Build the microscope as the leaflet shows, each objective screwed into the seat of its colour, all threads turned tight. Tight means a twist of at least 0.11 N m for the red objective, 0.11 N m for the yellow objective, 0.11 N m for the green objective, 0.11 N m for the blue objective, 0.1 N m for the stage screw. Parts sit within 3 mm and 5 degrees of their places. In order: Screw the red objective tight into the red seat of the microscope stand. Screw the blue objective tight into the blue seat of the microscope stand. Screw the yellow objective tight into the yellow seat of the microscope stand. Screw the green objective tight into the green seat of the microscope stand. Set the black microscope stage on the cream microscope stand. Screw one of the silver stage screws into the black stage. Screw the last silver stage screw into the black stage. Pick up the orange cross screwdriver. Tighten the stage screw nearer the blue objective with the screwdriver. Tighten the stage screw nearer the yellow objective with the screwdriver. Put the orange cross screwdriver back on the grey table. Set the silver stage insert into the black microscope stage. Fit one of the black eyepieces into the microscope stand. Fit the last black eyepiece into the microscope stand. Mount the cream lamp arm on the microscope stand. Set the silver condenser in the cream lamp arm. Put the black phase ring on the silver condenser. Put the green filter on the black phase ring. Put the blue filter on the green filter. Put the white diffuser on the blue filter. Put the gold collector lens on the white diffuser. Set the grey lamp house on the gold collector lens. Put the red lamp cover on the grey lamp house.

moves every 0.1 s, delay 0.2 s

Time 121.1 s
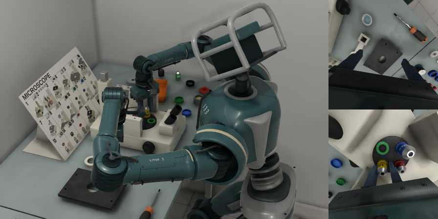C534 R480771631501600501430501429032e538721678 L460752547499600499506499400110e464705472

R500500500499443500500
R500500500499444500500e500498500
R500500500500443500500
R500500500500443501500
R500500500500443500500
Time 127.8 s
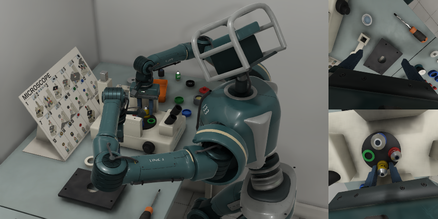C534 R480771631500600501401500510032e539722678 L460752547499600499506499400110e464705472

R500500500500444500500e501497501
R500500500500444500500
R500499500500444500500
R500500500500444500500
R500500500500445500500
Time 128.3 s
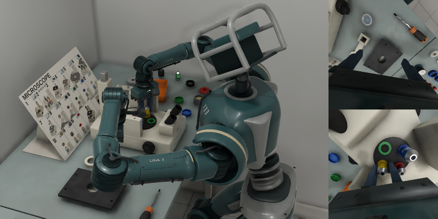C534 R480771631500600501439501420032e538721678 L460752547499600499506499400110e464705472

R500500500500445500500
R500500500499444500500
R500500500499444500500e500497500
R500500500500444500500
R500500500500445501500
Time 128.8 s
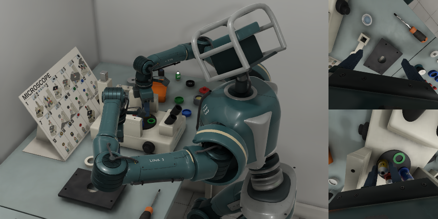C534 R480771631500600501536500407032e538722678 L460752547499600499506499400110e464705472

R500500500500445500500
R500500501500445500500
R500500500500444500500
R500500500499444500500
R500500500499444500500e500497500
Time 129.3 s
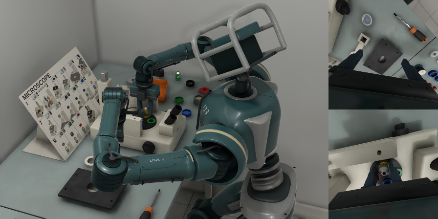C534 R480771631500600501598500480032e538722678 L460752547499600499506499400110e464705472

R500500500500444500500
R500500500500444500500
R500500500500444500500
R500500500500445500500
R500500500500444500500
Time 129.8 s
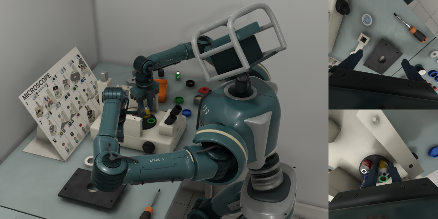C534 R480771631500600501568499573032e538722678 L460752547499600499506499400110e464705472

R500500500500444500500e500499500
R500500500500444500500
R500500500500448500500
R500500500500466500500
R500500500
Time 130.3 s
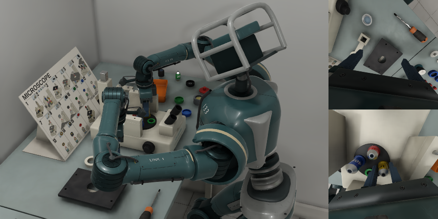C534 R480771631500600501475499597032e538722678 L460752547499600499506499400110e464705472

R500500500500498500500
hold
hold
R500500500500501500468
R500500500500506500500
R500500500500524500500
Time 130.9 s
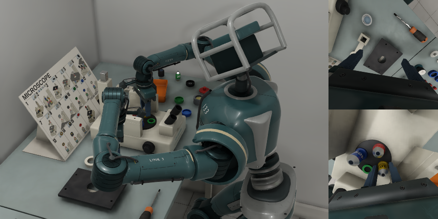C534 R480771631500600501456499590032e538722678 L460752547499600499506499400110e464705472

R500500501500544500500e500498500
R500500500500554500500
R500500500500556500500
R500500499500556500500
R500500499500556500500
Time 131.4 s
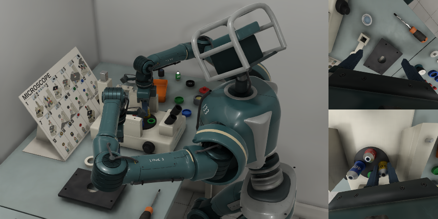C534 R480771631500600501518499598023e539722678 L460752547499600499506499400110e464705472

R500500499500556500500e498497499
R500500498500555500500
R500500498500557500500
R499500498500556500500
R499500497500556500500
